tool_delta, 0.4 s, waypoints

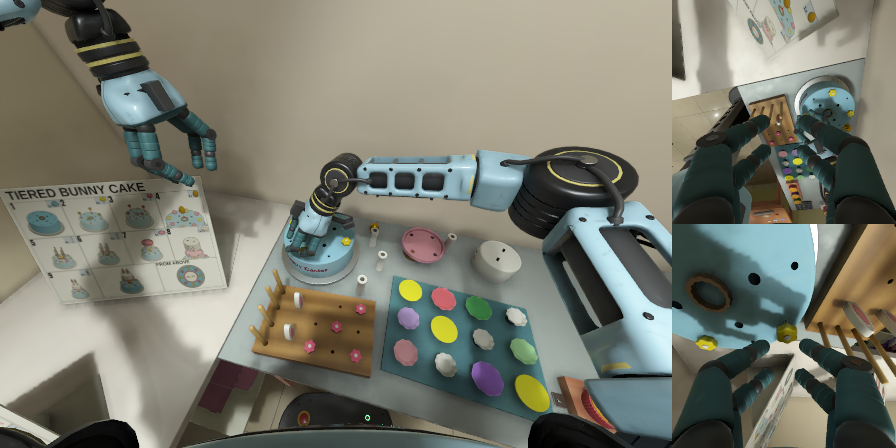R -94 441 324, -49 87 -6, 8 -2 -100, 30, tips 18 -22 131, 19 24 131, -19 20 130, -19 -20 130. L -236 216 308, 16 98 -8, 45 0 90, 29, tips 19 23 131, 19 -22 131, -19 -22 131, -19 23 131. Base. Camera 579, 0 75 66, 100 0 0

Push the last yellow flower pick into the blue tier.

R500481501500500500499t500500500i500499500m500503501r500498500 L500500500500500500501t500500500i500500501m500500501r500500500 B500500500
